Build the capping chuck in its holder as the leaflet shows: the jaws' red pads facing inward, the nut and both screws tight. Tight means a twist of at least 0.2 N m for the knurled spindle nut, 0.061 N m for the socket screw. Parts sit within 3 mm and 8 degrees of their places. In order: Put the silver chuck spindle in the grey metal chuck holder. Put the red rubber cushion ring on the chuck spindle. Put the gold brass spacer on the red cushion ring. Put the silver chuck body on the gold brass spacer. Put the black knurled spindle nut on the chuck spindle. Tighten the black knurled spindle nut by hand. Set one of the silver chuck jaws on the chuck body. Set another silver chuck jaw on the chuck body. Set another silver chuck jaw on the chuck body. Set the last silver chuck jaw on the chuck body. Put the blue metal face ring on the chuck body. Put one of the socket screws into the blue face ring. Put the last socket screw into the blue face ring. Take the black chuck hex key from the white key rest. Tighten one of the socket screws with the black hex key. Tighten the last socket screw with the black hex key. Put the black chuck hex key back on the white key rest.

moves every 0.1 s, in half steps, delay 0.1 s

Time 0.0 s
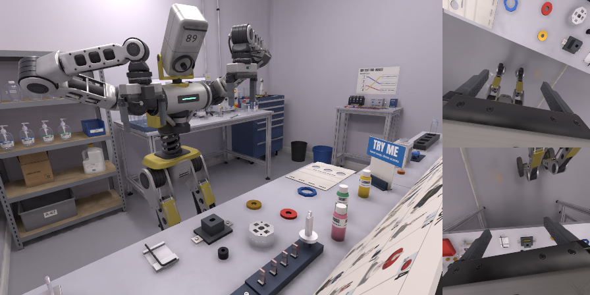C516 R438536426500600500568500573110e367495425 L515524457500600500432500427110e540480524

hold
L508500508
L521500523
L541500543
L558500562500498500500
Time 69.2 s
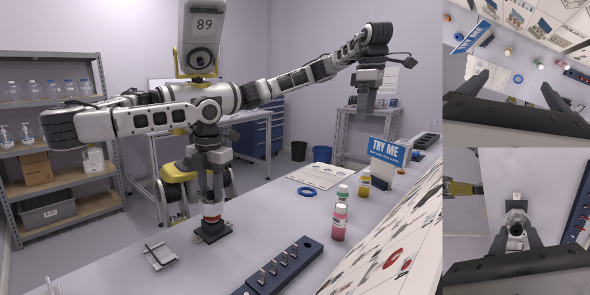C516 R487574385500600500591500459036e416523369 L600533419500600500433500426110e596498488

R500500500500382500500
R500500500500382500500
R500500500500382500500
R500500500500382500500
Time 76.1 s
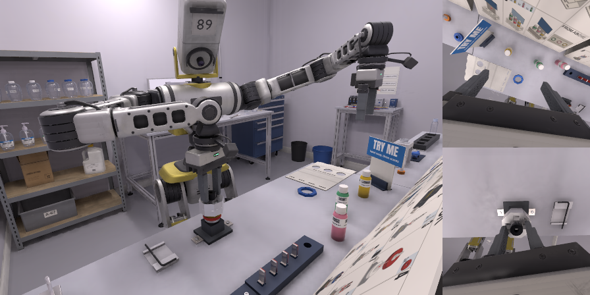C516 R486574385500600500454500411036e416523369 L600533419500600500433500426110e596497488

R500500500500386500500
R500500500500386500500
R500500500500386500500
R500500498500386500500
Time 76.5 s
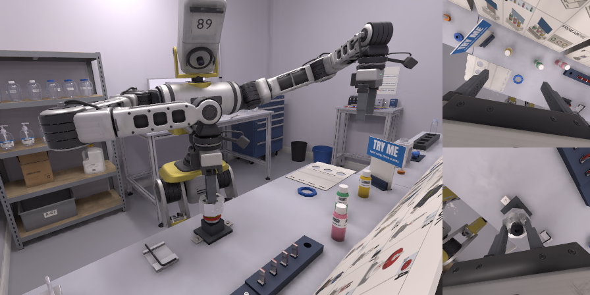C516 R486574385500600500537500407036e416523369 L600533419500600500433500426110e596497488

R500500500500386500500
R500500500500386500500e500496500
R500500500500386500500
R500500500500386500500
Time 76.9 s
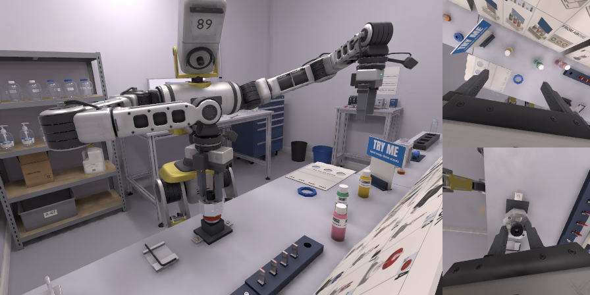C516 R486574385500600500594500467036e416523369 L600533419500600500433500426110e596497488

R500500500500386500500
R500500500500384500500
R500500500500410500500
R500500500500456500500
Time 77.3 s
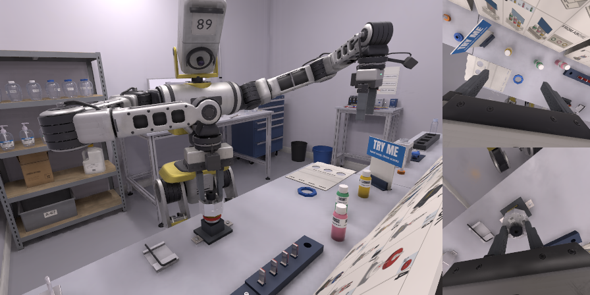C516 R487574385500600500590500544036e416523369 L600533419500600500433500426110e596497488

hold
hold
R500500500500502500464
hold
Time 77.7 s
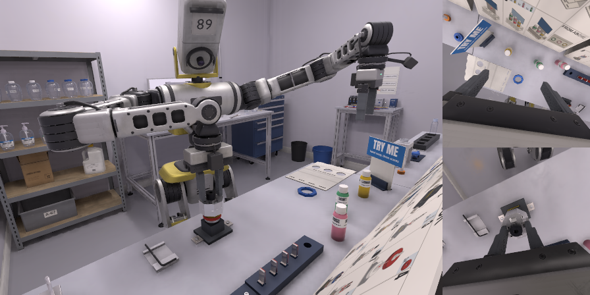C516 R486574385500600500588500548024e416523369 L600533419500600500433500426110e596497488

hold
hold
R500500500500508500500
R500500500500548500500e502496500
R500500500500590500500
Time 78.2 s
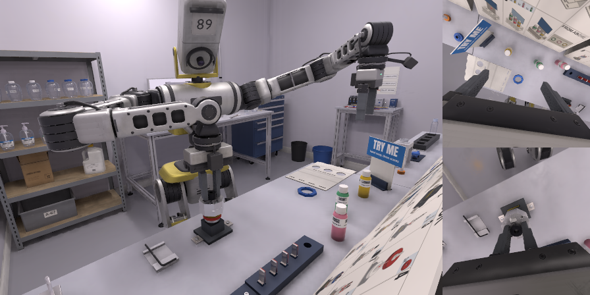C516 R486574385500600500591500542023e416523369 L600533419500600500433500426110e596497488

R500500500500608500500
R500500500500612500500e502498500
R498500500502614500500
R498500500502614500500
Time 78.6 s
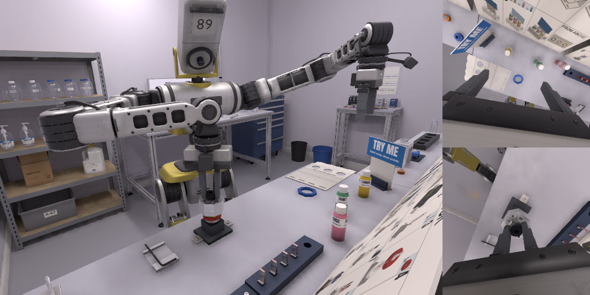C516 R487574385500600500593500464023e416523369 L600532419500600500433500426110e596497488

R498500500502614500500
R500500502500614502500e502494498
R498500502500614502500
R498500502502614500500
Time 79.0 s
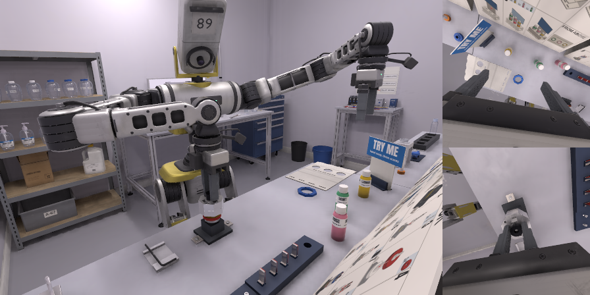C516 R487574385500600500534500406023e416522369 L600533419500600500433500426110e596498488

R498500502502614500500
R498500502502614500500
R500500502502614500500
R500500502502614500500e502494500
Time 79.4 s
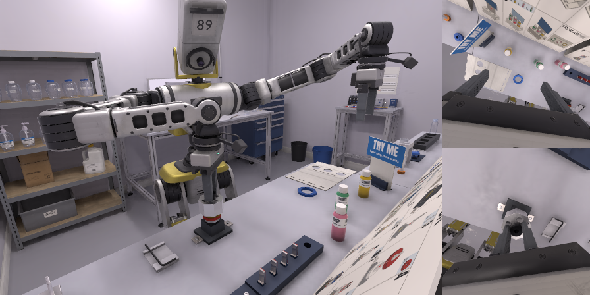C516 R486574384500600500451500413023e416523369 L600533419500600500433500426110e596498488

R500500502500606502500
R500500502500596500500
R500500504500590500500
R500500504500584500500
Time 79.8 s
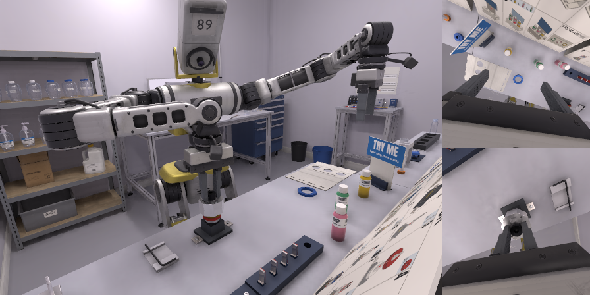C516 R487574384500600500405500470024e416523369 L600533419500600500433500426110e596497488

R500500502502576500500
R500500500500570500500
R500500498500564500500
R500500498500556500500
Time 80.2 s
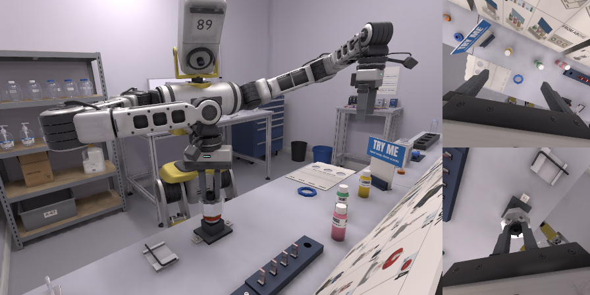C516 R487574385500600500403500523024e416523369 L600533419500600500433500426110e596497488

R498500500500534500500
hold
hold
R498500500500502500512
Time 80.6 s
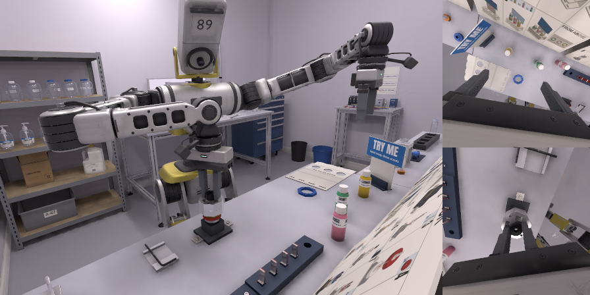C516 R487574385500600500409500542024e416523369 L600533419500600500433500426110e596497488

hold
hold
hold
R502498500
R502490500
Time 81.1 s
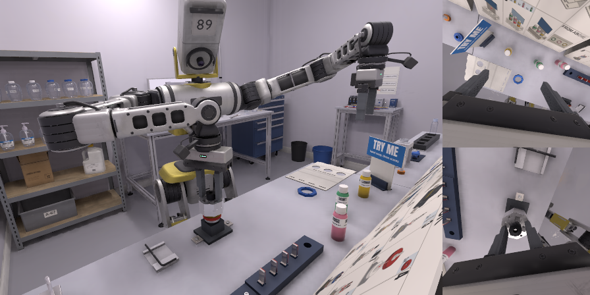C516 R486574385500600500410500543036e416523369 L600533419500600500433500426110e596497488

R502480498e502482498
R510468492500502500500
R525460485500506500500
R547470470500514500500
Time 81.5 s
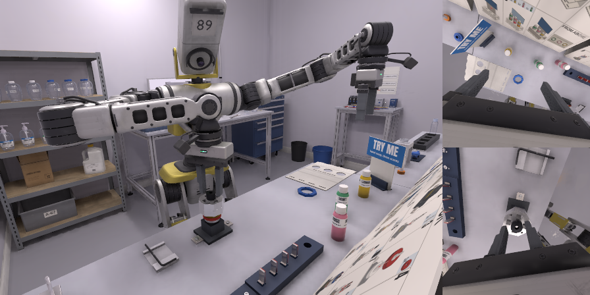C516 R488569384500600500410500544036e418519369 L600533419500600500433500426110e596498488

R568490456500520500492
R580510449500522500500
R584522447500524500500
R582530447500524500500
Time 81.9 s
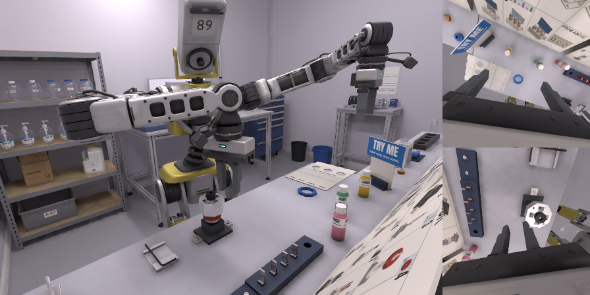C516 R503568374500600500418500557028e434519368 L600533419500600500433500426110e596498488

R582534447500524500500
R582536447498524498500
R580536447498524498500
R572536452498520498500
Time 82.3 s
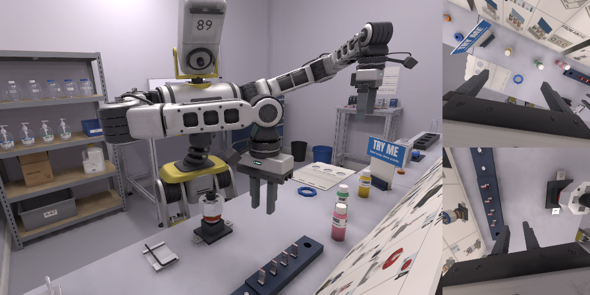C516 R518574364499600501428499569028e447522371 L600533419500600500433500426110e596498488

R561536460498516500500
R539534475498510500500
R518526489498506498500
R504516494498502498500
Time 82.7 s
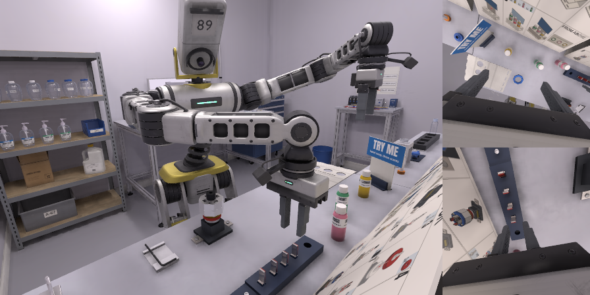C516 R531581356499600501437499577028e462525377 L600533419500600500433500426110e596498488

hold
hold
hold
hold
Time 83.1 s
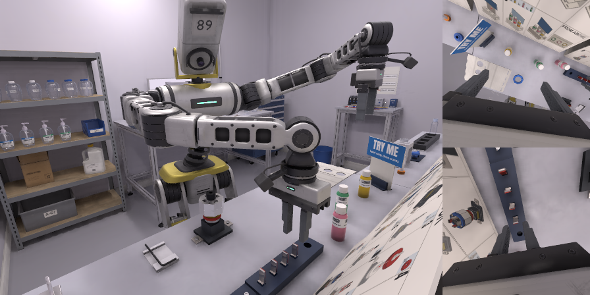C516 R532583355500600500437500578028e463526377 L600533419500600500433500426110e596498488

R500508500
R500516500
R500524500
R502528500
R502524500
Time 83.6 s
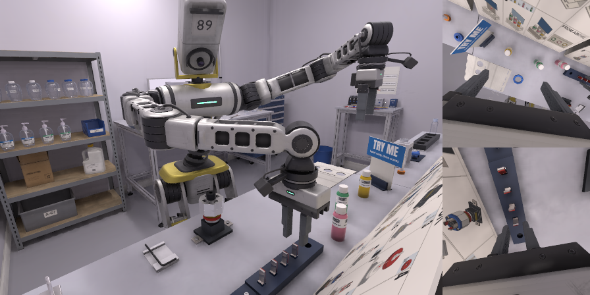C516 R531587355500600500438500578028e463528378 L600533419500600500433500426110e596498488

R500518500
hold
R500504500
R500500500500500500472
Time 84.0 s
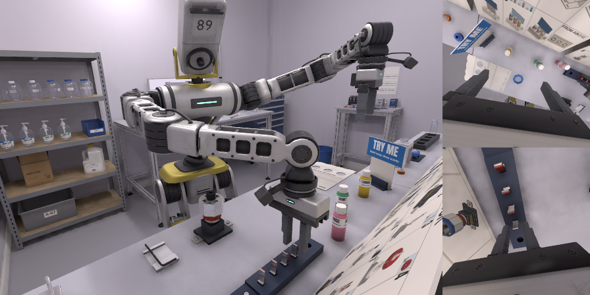C516 R532590355500600500437500578028e463529378 L600533419500600500433500426110e596498488

R500500500
hold
hold
hold
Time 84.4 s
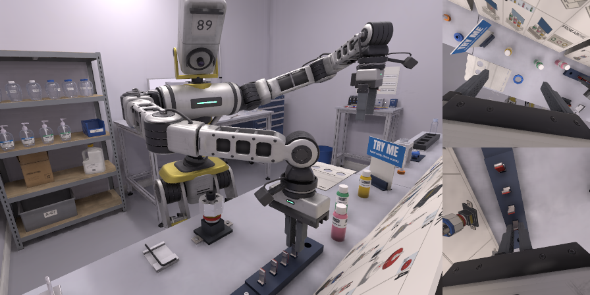C516 R532590355500600500437500578011e463529378 L600533419500600500433500426110e596498488

hold
R500488500
R500474500
R494448504500494500500
R484428511500484500500
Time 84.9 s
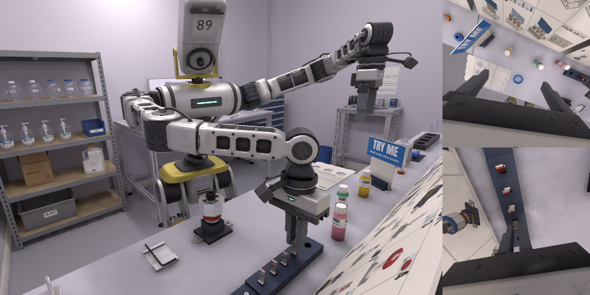C516 R532588355500600500437500578011e463528378 L600533419500600500433500426110e596498488

R461426523500464500500
R441438534500444500500
R429450542502432500500
R424458545502426502500
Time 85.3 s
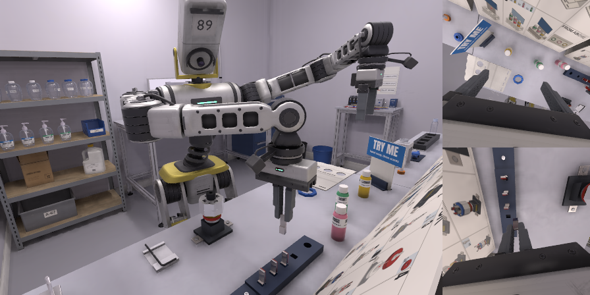C516 R522571361501600499416501554011e448520371 L600533419500600500433500426110e596498488

R422462547500426502500
R422460547502426502500
R420462547502424502500
R422464545502424502500
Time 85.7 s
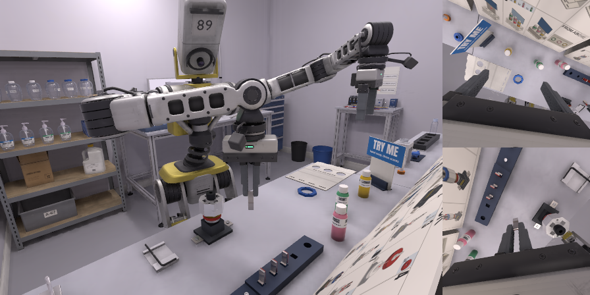C516 R505563371500600500400500502011e432517368 L600533419500600500433500426110e596498488

R426474544500430502500
R435488540500436502500
R455506528502456500500
R475516515502476500500
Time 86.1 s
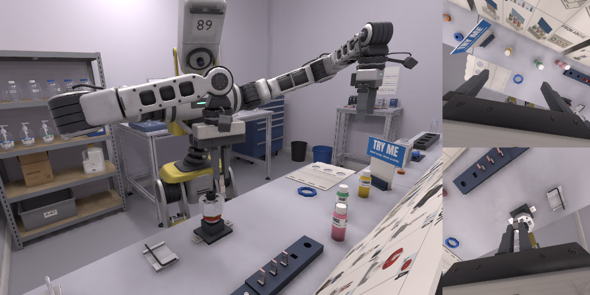C516 R492558379500600499409500458011e422516369 L600533419500600500433500426110e596498488

R492514506
hold
R500502500
hold
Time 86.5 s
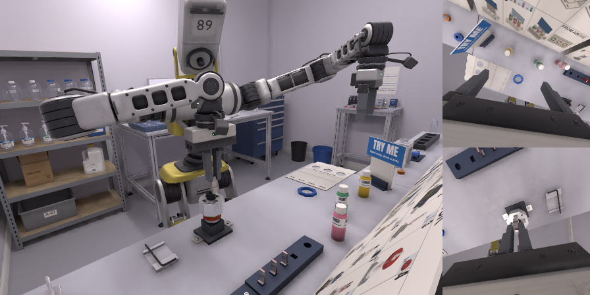C516 R489561381500600500414500448011e419518369 L600533419500600500433500426110e596498488

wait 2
R500500500500496500500
R500502500500492500500
R500504502500490500500
R500508502500490500500
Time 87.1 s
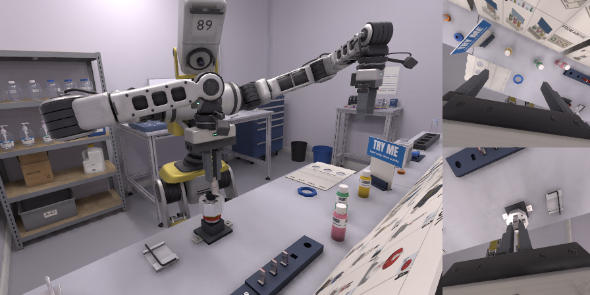C516 R489561381500600500416500445011e418518369 L600533419500600500433500426110e596498488

R500510502500492500500
R500512500
R500510500
R500510500
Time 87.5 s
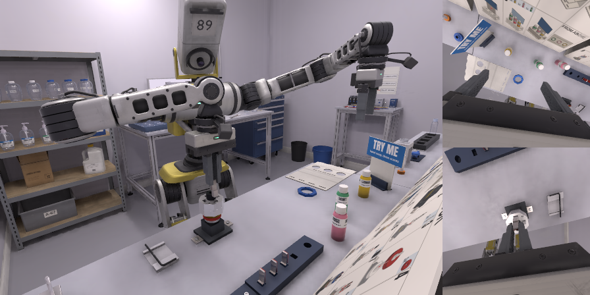C516 R489563381500600500419500441011e418519369 L600533419500600500433500426110e596498488

R500510500
R500512500
R500512500
R500510500
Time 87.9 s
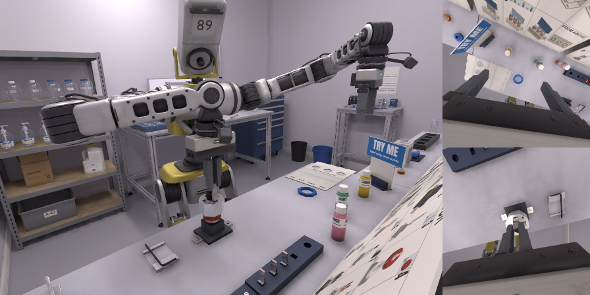C516 R489566381500600500419500442011e418520369 L600533419500600500433500426110e596498488

R500510500
R500510500
R500510500
R500510500
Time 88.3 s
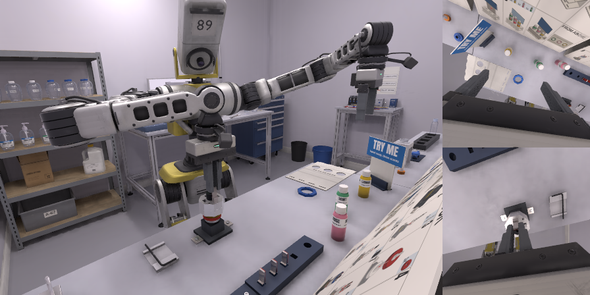C516 R489568381500600500419500442011e418521369 L600533419500600500433500426110e596498488

R500510500
R500510500
R500510500
R500508500
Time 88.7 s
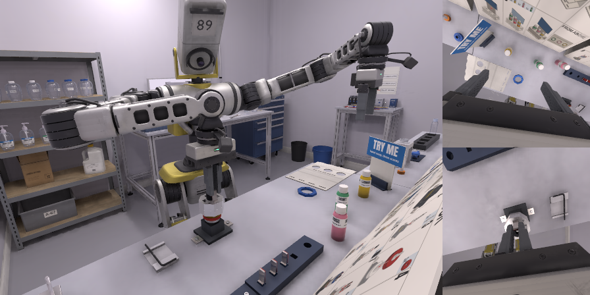C516 R489570381500600500419500442011e418522369 L600533419500600500433500426110e596498488

hold
hold
R500502500500500500510
R500502500500500500508
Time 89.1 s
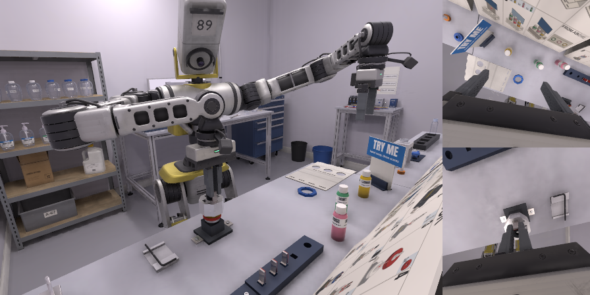C516 R489571381500600500419500442021e418523369 L600533419500600500433500426110e596498488

hold
hold
R500494500
R500484500
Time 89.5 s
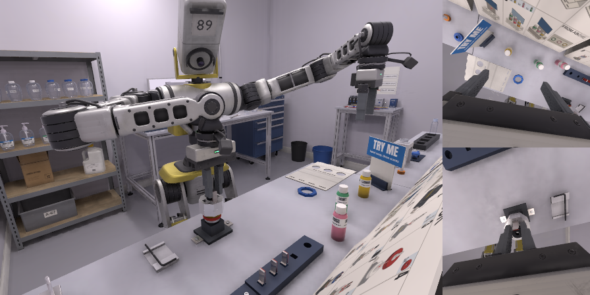C516 R489571381500600500419500442019e418523369 L600533419500600500433500426110e596498488

R504474496500494500500
R512464488500484500500
R527468477500468500500e526476499
R541486465500448500500 Le500500500
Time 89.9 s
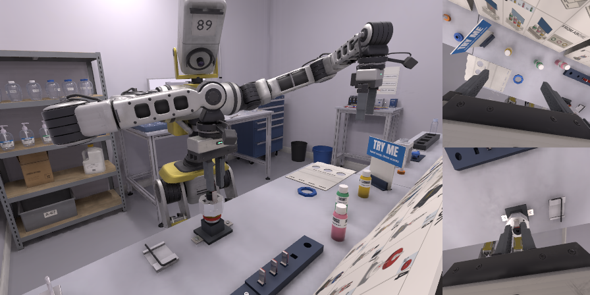C516 R491564379500600500427500432019e421519369 L600533419500600500433500426110e595498488

R551504458500436500509
R554518454500432500500
R554528454500430500500
R554530452500430500500
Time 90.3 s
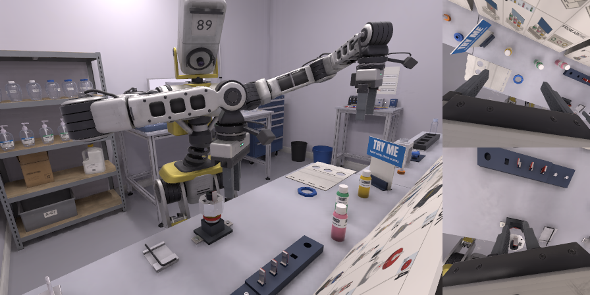C516 R503567369500600501469501405028e431519368 L600533419500600500433500426110e596498488

R554532452498430500500
R554532452498430498500
R556532454500430498500
R556532452498430500500
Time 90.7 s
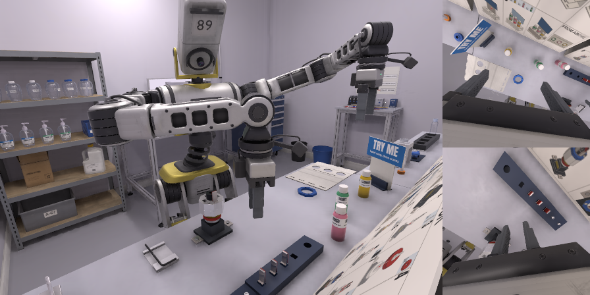C516 R515573359500600501520501402028e444522370 L600533419500600500433500426110e596498488

R552532456498434500500
R545534462500440498500
R533534471498456498500
R519530483498476500500
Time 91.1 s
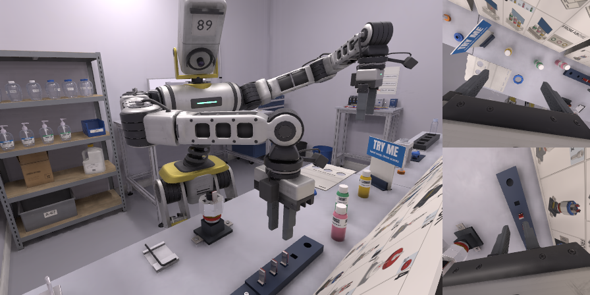C516 R524580351500600501559501420028e456525374 L600533419500600500433500426110e596498488

R506522492
hold
R500504500
hold
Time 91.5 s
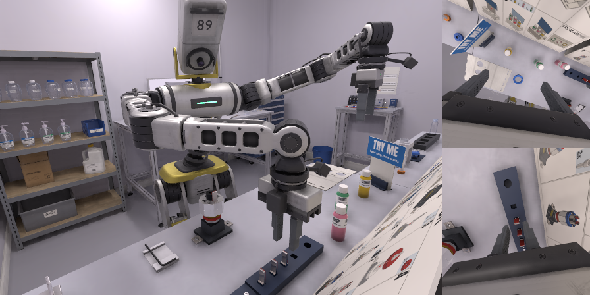C516 R525583350500600500562501422028e458526375 L600533419500600500433500426110e596498488

hold
hold
R500506500
R500514498
R500524498500498500500
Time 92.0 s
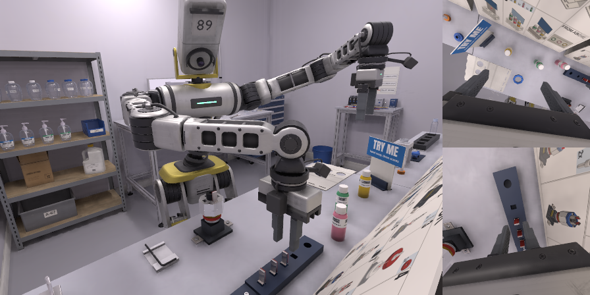C516 R525585350500600500562500422028e458527375 L600533419500600500433500426110e596498488

R500528500
R500526500
R500518500
R500508500
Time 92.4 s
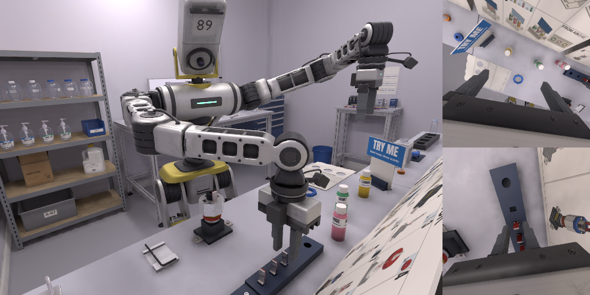C516 R525590350500600500563501422028e458529375 L600533419500600500433500426110e596498488

hold
R500500500500500498472
hold
hold
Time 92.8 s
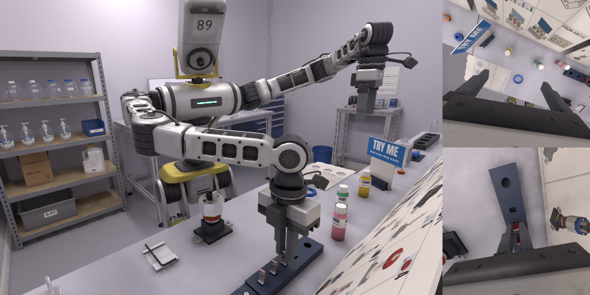C516 R525590350500600500563500422011e457529375 L600533419500600500433500426110e596498488

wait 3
R500490500
R498474500
R494448504
R486428512
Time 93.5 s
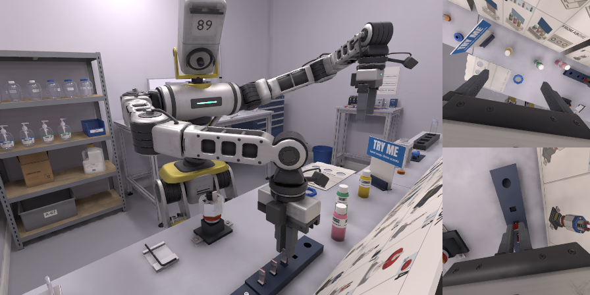C516 R525586350500600500563500422011e456527374 L600533419500600500433500426110e596498488

R465424527500502502500
R445430542
R432438552500502500500
R426442558502504500500
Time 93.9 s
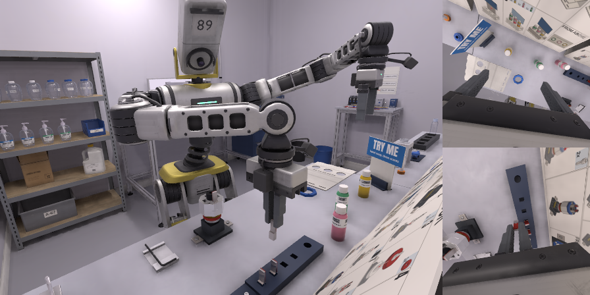C516 R518572355500600499562499422011e447521371 L600533419500600500433500426110e596498488

R424444559
R424446559502502502500
R422454561502504502500
R420464561
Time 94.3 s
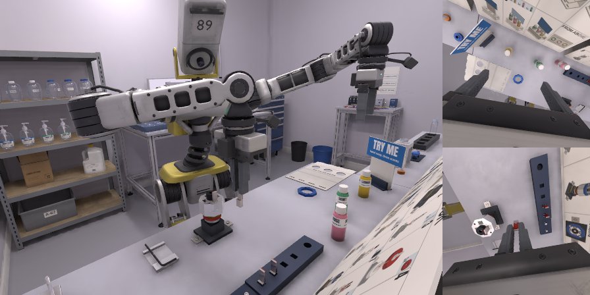C516 R502560368501600499561499421011e430516368 L600533419500600500433500426110e596498488

R424488557
R434510552502502500500
R457526535
R477528517
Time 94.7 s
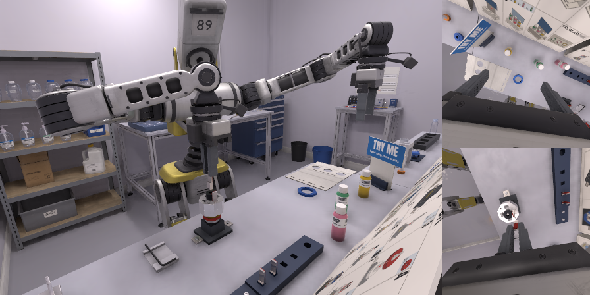C516 R486556380501600500559499419011e415516369 L600533419500600500433500426110e596498488

R492520506
hold
hold
hold
